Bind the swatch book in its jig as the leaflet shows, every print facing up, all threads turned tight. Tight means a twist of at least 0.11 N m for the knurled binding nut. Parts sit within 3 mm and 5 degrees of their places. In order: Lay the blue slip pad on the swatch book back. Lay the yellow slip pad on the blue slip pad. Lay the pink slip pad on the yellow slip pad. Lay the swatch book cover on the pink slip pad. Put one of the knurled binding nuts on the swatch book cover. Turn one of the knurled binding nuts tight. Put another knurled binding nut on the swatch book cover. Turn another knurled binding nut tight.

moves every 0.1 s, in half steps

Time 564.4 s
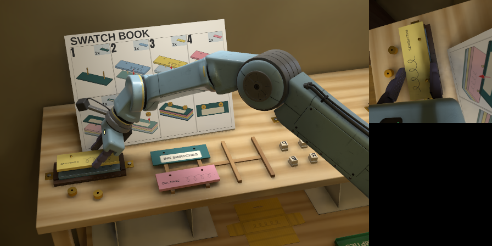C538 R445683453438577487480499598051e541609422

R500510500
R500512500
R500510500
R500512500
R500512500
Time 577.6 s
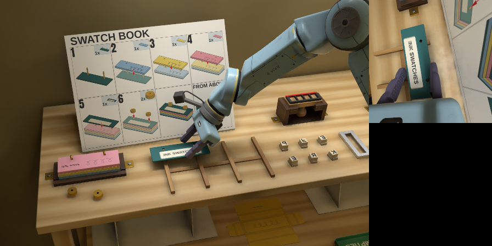C538 R501685465437576486479500598051e583588438

R440446488
R415466483
R400486480
R396500479500502503500
R396500479
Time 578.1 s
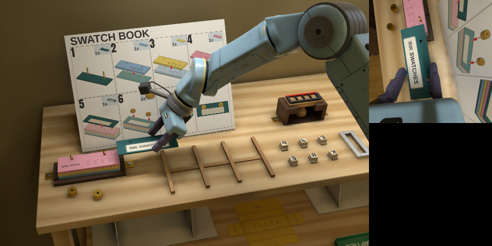C538 R478676460436576486479500598051e567589430

R395500480
R396500479
R399500479
R408502481501500501500
R432512488
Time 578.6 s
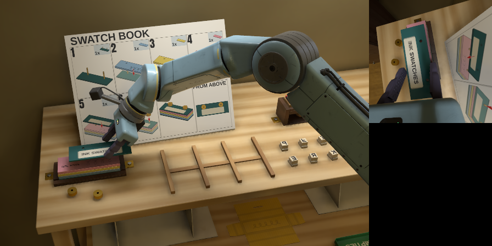C538 R450676454436576487479499598051e546601422

R460518493
R483512498
R494504500
hold
hold
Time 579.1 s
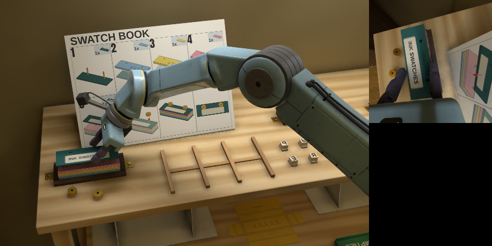C538 R445678453436576487479499598051e542606421

hold
R500502500
R501504499
R501508499499500499500
R500508500
R499512501
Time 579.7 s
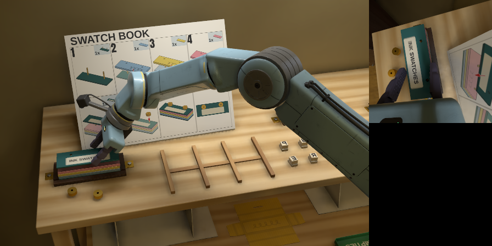C538 R445680453436576487479499598051e541607421

R500512500
R500512500
R500512500
R500508500
hold
hold
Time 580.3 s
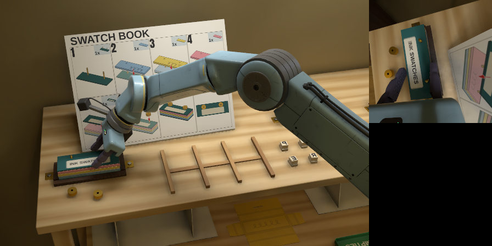C538 R445682453436576487479499598051e541608421

R500504500500500500511
hold
hold
hold
R500494500
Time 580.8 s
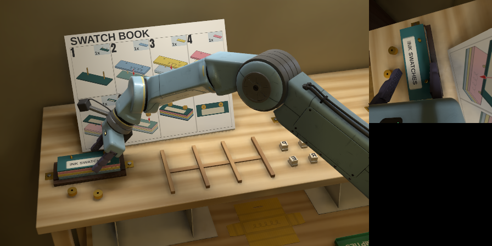C538 R445683453436576487479499598062e541608422

R501474501
R507458498504490498478
R526468484518458492500
R544490470531424488500
R556502464538408486500
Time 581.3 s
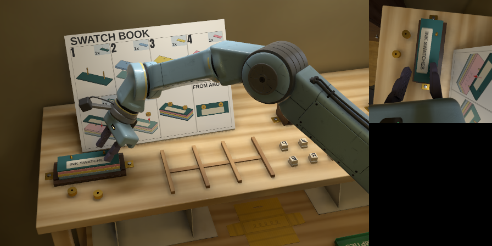C538 R450677450445581479451489587041e543604421

R560504463541404483500
R560502463541404483500
R561504464539404485500e502474486
R561504467539404482500e505470480
R560502469539404482500e505462469
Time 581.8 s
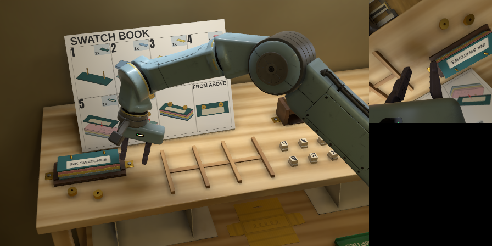C538 R467677440479595478402481508040e545597418

R556502470538408483500
R553502473536416485500
R542502479528434488500
R527502487520454491500
R514502497510476495500
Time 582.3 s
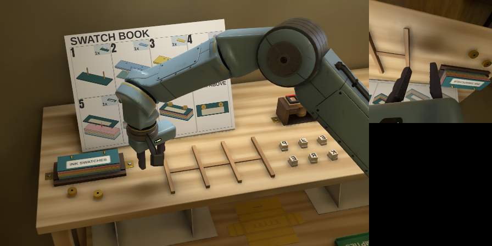C538 R479678434500600500421500439040e546587409

hold
hold
R499500499
hold
hold
B500504500
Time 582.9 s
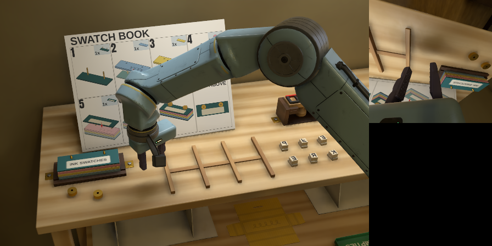C538 R479678434500600500421500438040e546586408

B500515500
B500529500
B500542500
B501551500
B501557500
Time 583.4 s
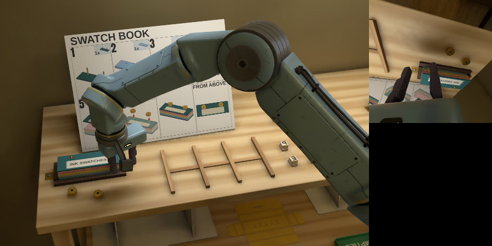C538 R459678430500600500421500438040e530586405

B500558500
B500555501
B500547501
B500536500
B500524500
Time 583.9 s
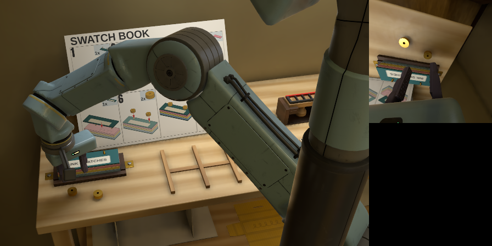C538 R434678424500600500421500438040e503586399

B500511500
hold
hold
hold
hold
hold
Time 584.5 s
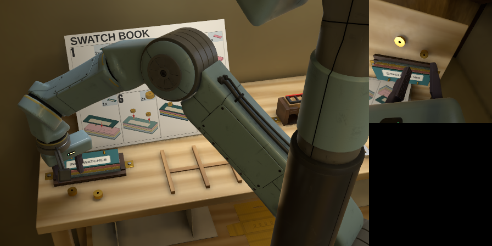C538 R433678424500600500421500438040e500586398

R500520500500500500495
R501540501
R500550503
R500548503
R501542501
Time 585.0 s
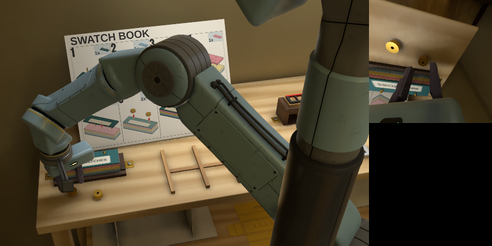C538 R433687424500600500421500438035e497591400

R504532501500500500478
R503514503
R503504503
hold
hold
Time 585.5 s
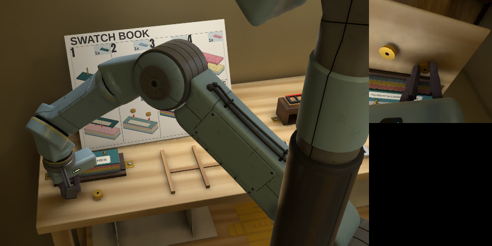C538 R433691425500600500421500438021e497593401

R501500501
R501500501500500500490
R500498500
R500478500
R500456500
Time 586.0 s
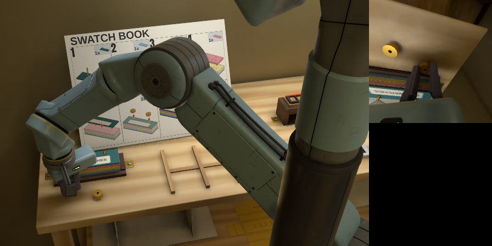C538 R434688425500600500421500438020e497592401

R500438506500492500500
R500434514500480500500
R502452518500450500500
R502478521501420499500
R501496525501406499500
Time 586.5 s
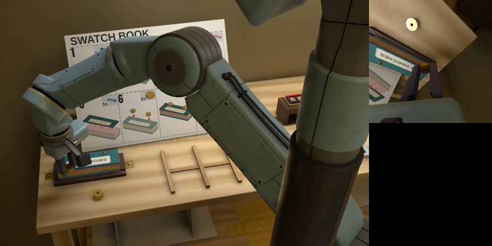C538 R434676429500600500457500410020e502587402

R502498530500404500500
R504500531500404500500
R502500532500402500500
R501502531500404500500
R501500531500404500500
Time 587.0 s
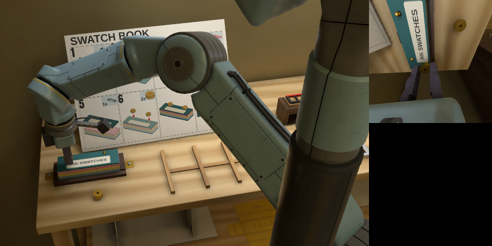C538 R434676438500600500545500411020e505593411

R502500530500406500500
R502500530500408500500
R502500530501410501500
R501500528501416501500
R502500524500432500500
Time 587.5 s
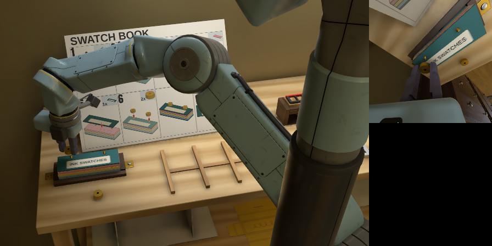C538 R435676446500600500596500473020e507598418

R502500516499452499500
R502498507500474500500
hold
hold
hold
R499504499
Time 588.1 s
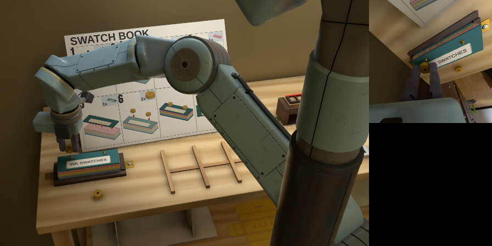C538 R435676447500600500599500489020e508600419

R499510499
R499512499
R500512500
R500512500
R500512500
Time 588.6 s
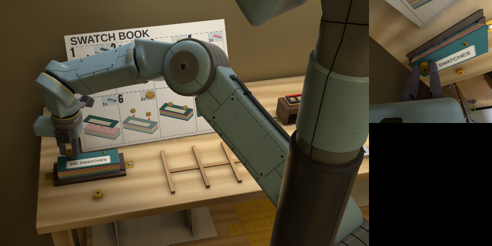C538 R435680447500600500599500489020e507601419

R500510500
R500510500
R500512500
R500510500e503510508
R500500500e500500500
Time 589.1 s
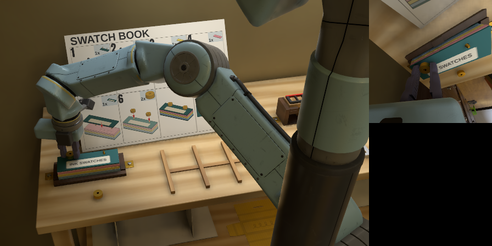C538 R435681447500600500599500489020e507602420

hold
hold
hold
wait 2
R500500497500532500500
R500500494500568500500
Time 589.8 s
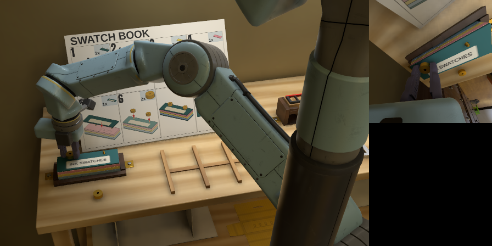C538 R435681447500600500599500486020e507602419

R497500494500588500500
R496500493500598500500
R493500493500600500500
R491500495499600501500
R491500497499602501500
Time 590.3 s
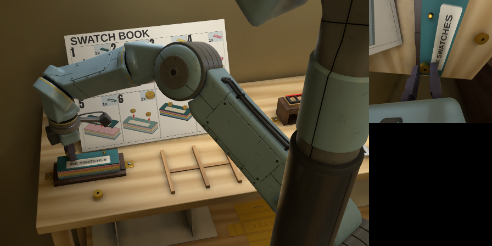C538 R433681445500600500545500411020e503599415

R491500497500606500500
R490500499499608499500
R492500500499606499500
R492502503500608500500
R493502504500610500500
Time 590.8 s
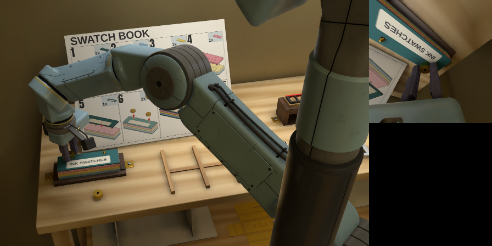C538 R431681445500600500448500415020e498599409

R493500507499610501500e486506489
R495500509499612501500e486508492
R497500509499612501500
R499500507500612500500
R500500508499610499500
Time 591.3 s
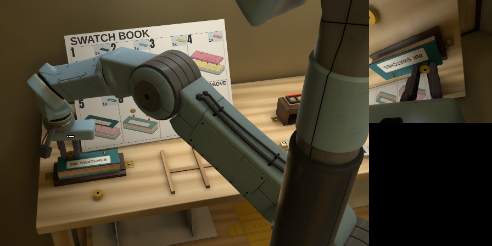C538 R430681447500600501400500504020e494601405

R503502508497610500500
R504500507499612501500
R506500506500612500500
R507502504500612500500
R509502503500612500500
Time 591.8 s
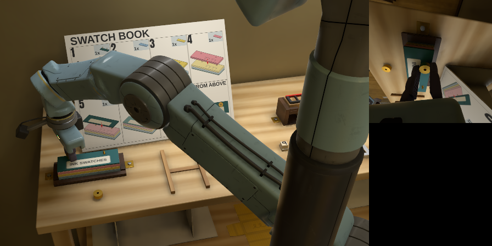C538 R431681449500600500454500589020e490601400

R510502501497614500500
R508502500497604500500
R506500497500582500500
R503500497500554500510
R501502499500526500500
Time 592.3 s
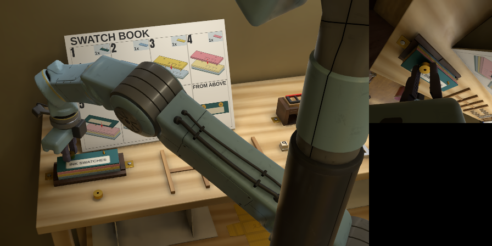C538 R433681450500600500535500594021e487601395

hold
hold
R500500500
R502500504
R503500506
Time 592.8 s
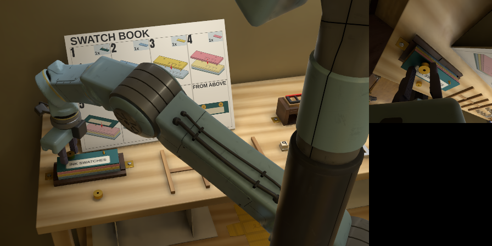C538 R433681450500600500538500593030e487601395

hold
hold
hold
R499498504500482500500
R496498504500460500500
R492500503500430500500
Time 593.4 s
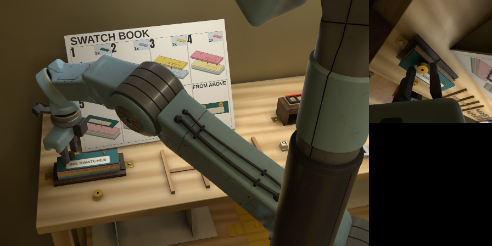C538 R433681451500600500528500596030e488602397

R487500502500404500500
R487500499500390500500
R487500496500388500500
R487500493500388500500
R490500490501388501500
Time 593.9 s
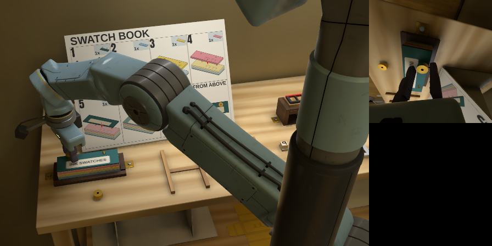C538 R430681450500600500431500572030e490603402

R494500489501390501500
R495498487501390499500e515496517
R498500487501390499500
R500500486500388500500
R502500486500388500500
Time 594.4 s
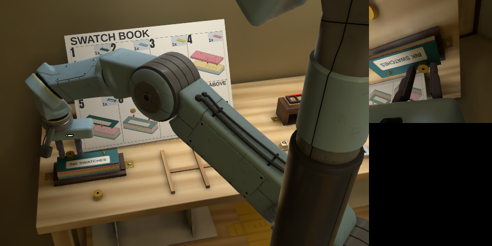C538 R429681447500600500403500476030e494602406

R507502487500388500500
R510500490500388500500
R511500491501388499500
R511500494501388501500
R513500498500394500500
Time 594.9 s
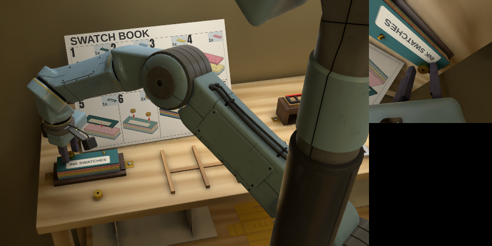C538 R431681444500600500464500407030e499599410

R514500500500394500500
R513500501500394500500
R514500505500392500500
R512500508500396500500
R509500508501398501500
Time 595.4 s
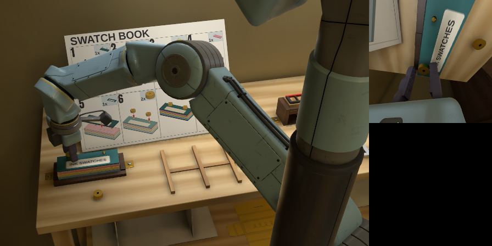C538 R435681445500600500568500426030e505599416

R507500510501398501500
R506500511500398500500
R505500510500426500500
R502500504500468500500
hold
